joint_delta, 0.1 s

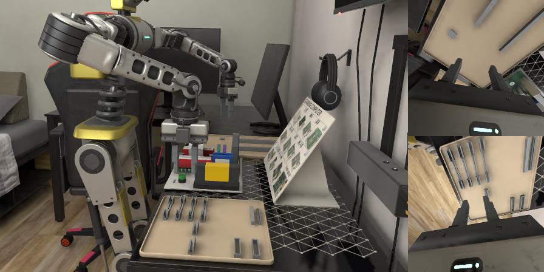R joints 63 91 -88 127 74 -70 -49, 287 -366 911, 0 0 -100, 100 -3 0, 33. L joints 90 76 -112 105 -96 69 -123, 381 392 911, 0 0 -100, 47 -88 0, 62. Torso joints 478. Base. Camera 392 -1267 1228, -6 97 -25, 100 7 2

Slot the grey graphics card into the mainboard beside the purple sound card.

done
